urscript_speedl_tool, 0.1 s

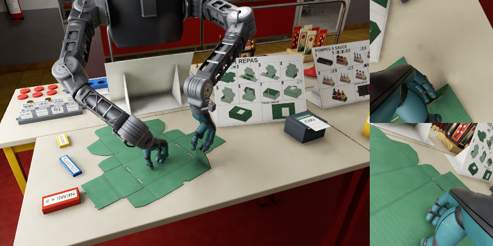R -126 656 820, -1 100 -2, 56 3 83, 30, tips 15 24 124, 24 69 125, 6 69 125, -10 40 66. L 31 590 816, -41 85 -34, -65 -53 -55, 31, tips 15 -24 124, 23 -70 126, 6 -70 126, -10 -40 66. Base. Camera 1474, -1 51 86, 100 3 0

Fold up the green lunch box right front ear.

speedl(in_tool([0.000, 0.000, 0.000, 0.00, 0.00, 0.00]), a=5) # right
rq_move(161) # right
set_thumb([0.000, 0.000, 0.000]) # right
set_index([0.000, 0.000, 0.000]) # right
set_middle([0.000, 0.000, 0.000]) # right
set_ring([0.000, 0.000, 0.000]) # right
speedl(in_tool([0.001, 0.056, 0.137, 0.18, 0.00, 0.00]), a=5) # left
rq_move(177) # left
set_thumb([0.000, 0.000, 0.000]) # left
set_index([0.000, 0.000, 0.000]) # left
set_middle([0.000, 0.000, 0.000]) # left
set_ring([0.000, 0.000, 0.000]) # left
set_base([0.000, 0.000, 0.00])
